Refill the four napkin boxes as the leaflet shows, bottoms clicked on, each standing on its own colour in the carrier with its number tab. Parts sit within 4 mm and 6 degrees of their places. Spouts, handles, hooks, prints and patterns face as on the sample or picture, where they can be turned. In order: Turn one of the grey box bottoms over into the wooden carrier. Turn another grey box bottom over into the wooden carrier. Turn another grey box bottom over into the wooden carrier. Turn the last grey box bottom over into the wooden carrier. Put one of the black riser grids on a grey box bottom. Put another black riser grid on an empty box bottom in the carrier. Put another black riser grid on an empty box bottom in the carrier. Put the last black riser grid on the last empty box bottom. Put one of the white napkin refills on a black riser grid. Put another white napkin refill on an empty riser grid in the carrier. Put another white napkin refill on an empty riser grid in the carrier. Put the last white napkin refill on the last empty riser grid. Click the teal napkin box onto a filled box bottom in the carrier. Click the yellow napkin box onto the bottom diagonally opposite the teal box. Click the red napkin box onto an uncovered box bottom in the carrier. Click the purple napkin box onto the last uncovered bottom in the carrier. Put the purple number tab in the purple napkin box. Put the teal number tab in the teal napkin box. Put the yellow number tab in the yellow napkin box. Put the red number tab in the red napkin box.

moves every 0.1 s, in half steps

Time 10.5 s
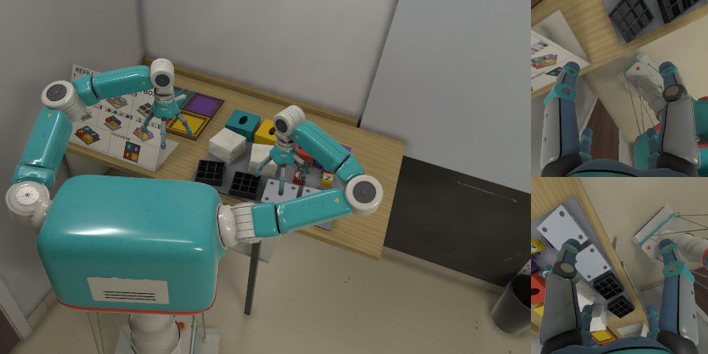C544 R535737497500600500400500501126t500427623i572500623m500572623r428500623e584701447 L443729534501600500600499500126t500573623i573500623m500427623r427500623e376694515

R499498498 L499498498
E509500
E532499
E565497
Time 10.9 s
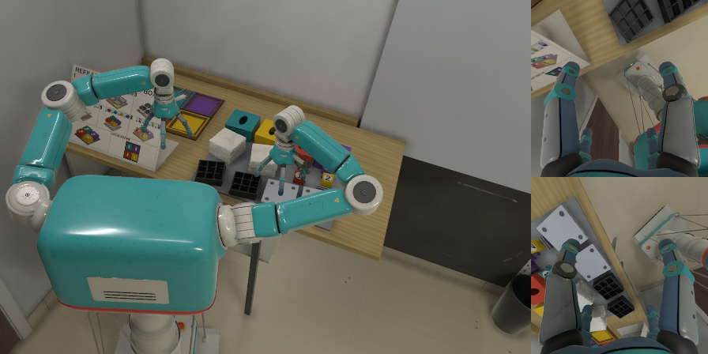C544 R535737497500600499400500501126t500427623i572500623m500572623r428500623e584701447 L443730534501600500600499500126t500573623i573500623m500427623r427500623e376694515

E597496
E621495
E633495
E631495
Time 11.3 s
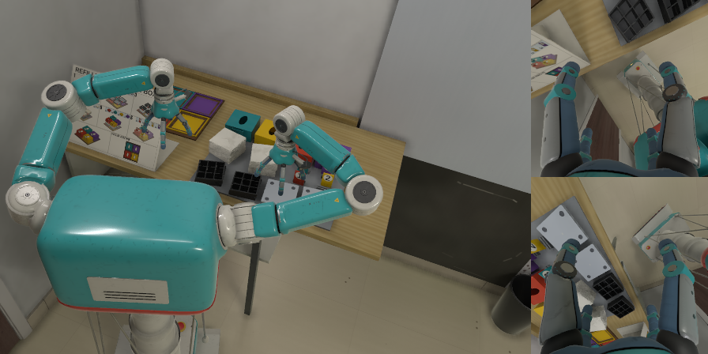C544 R535737497500600500400500501126t500427623i572500623m500572623r428500623e584701447 L443730534501600500600499500126t500573623i573500623m500427623r427500623e376694515

E615495
E586496
E550498
hold
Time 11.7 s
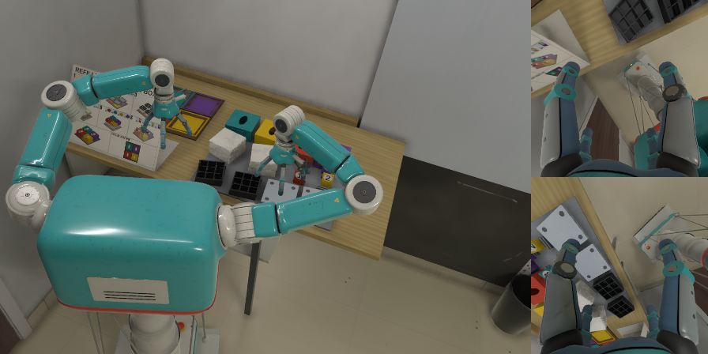C544 R535737497500600500400500501126t500427623i572500623m500572623r428500623e584701447 L443730534501600500600499500126t500573623i573500623m500427623r427500623e376694515

hold
L501496498
hold
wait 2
R501496498
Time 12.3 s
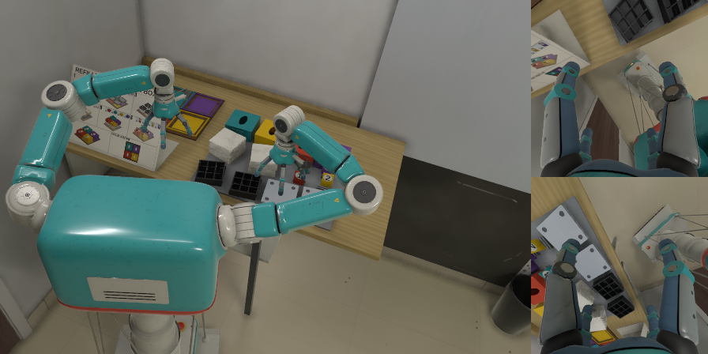C544 R535737497500600500400500501126t500427623i572500623m500572623r428500623e584701447 L443729534501600500600499500126t500573623i573500623m500427623r427500623e376694515

R501486498e499484497 L501486498e500490500
R499468497e501472498 L499468497e501472498
R499454497e500466504 L499454497e500458496
R499448497e502468510 L499448497e502454495
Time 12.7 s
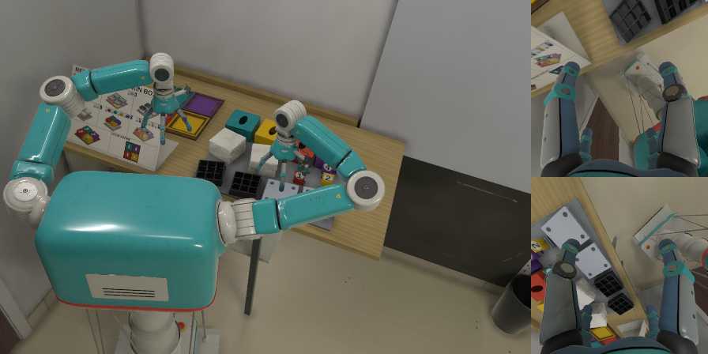C544 R535731497500600500400500501126t500427623i572500623m500572623r428500623e584696447 L443723534501600500600499500126t500573623i573500623m500427623r427500623e376689514

R500448500e502468510 L501448498e502454495
R500454500e502466505 L501454498e502460496
R500460500e501464503 L500460500e501464498
R500470500e500460496 L500470500e499468502
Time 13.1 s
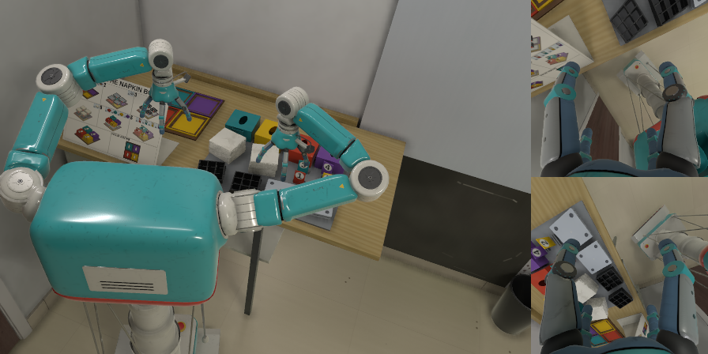C544 R535721497500600500400500501126t500427623i572500623m500572623r428500623e584688449 L443713534501600500600499500126t500573623i573500623m500427623r427500623e376679513

Re501472494 Le497482501
hold
hold
hold
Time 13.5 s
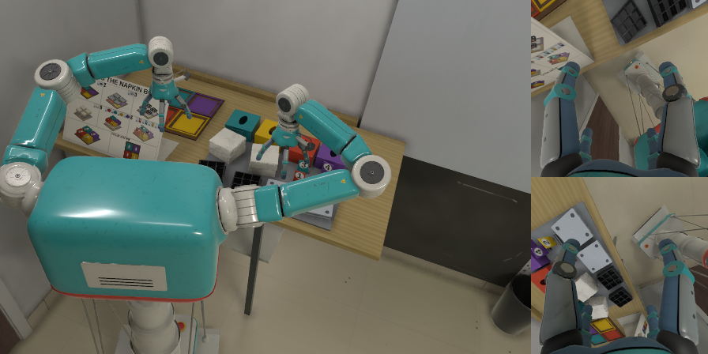C544 R535720497500600499400500501126t500427623i572500623m500572623r428500623e584685448 L443712534501600500600499500126t500573623i573500623m500427623r427500623e376677514

hold
R502510505500492500500t500503500i497500500m500497500r503500500
R504528517500480500500t500505502i492500503m500492503r508500503
R506550531500468500500t500502500i498500500m500498500r502500500
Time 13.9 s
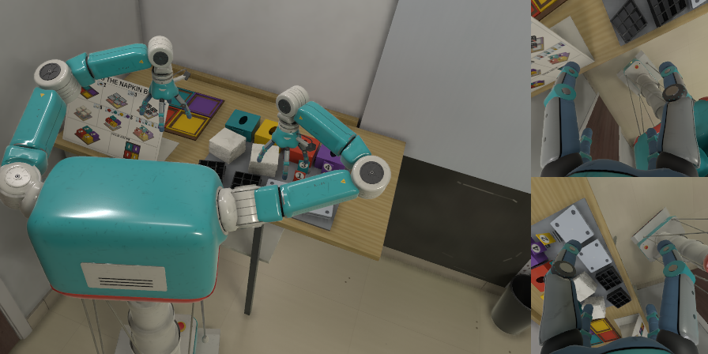C544 R536723499500600499400500494126t500430624i569500624m500569624r431500624e585687449 L443712534501600500600499500126t500573623i573500623m500427623r427500623e376677514

R510570542500456500500t500505501i492500502m500492502r508500502
R511582549502448501500t500499499i502500499m500502499r498500499
R511586551503446499500t500504501i495500501m500495501r505500501
R511586551501444498500t500497499i504500498m500504498r496500498
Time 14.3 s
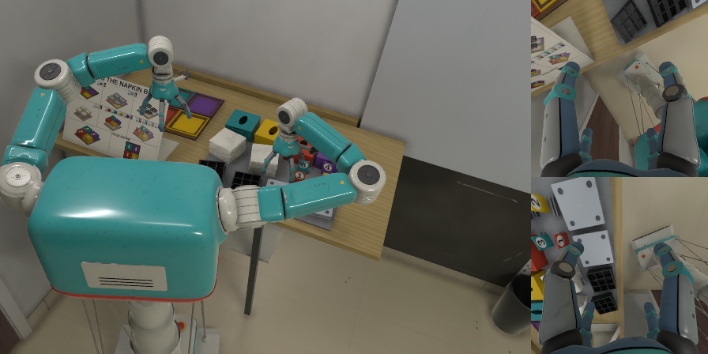C544 R538740510500600500409500458120t500432624i566500625m500566625r434500625e586700457 L443712534501600500600499500126t500573623i573500623m500427623r427500623e376677514

R512586551500444500500t500498499
R512588551500444500500
R511586551502446501500
R509582548502448501500
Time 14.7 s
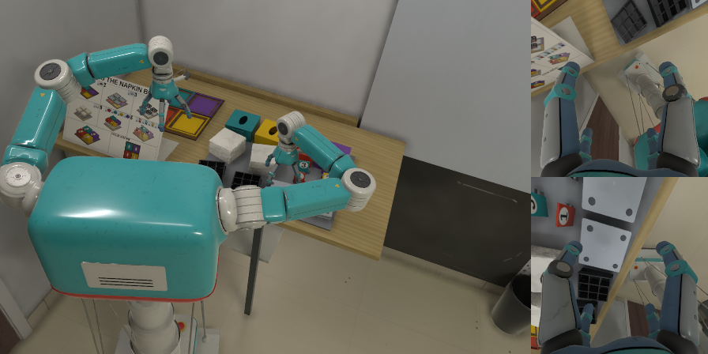C544 R541760522500600500435499424125t500431623i569500623m500569623r431500623e584714464 L443712534501600500600499500126t500573623i573500623m500427623r427500623e376677514

R511576544501450498500
R507556534501462498500
R504534521502476501500
R503514508502488501500
